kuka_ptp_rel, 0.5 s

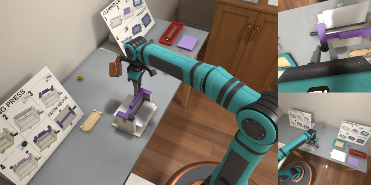R joints 22 -5 108 0 77 -25, 560 -200 930, 0 0 -100, -5 100 0, 26. Camera 176 519 1795, 31 -59 -75, -89 -46 -1

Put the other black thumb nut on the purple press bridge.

PTP_REL {A1 -0.09, A2 0.01, A3 0.00, A4 -0.16, A5 0.02, A6 55.92}
GRIP(0.0)
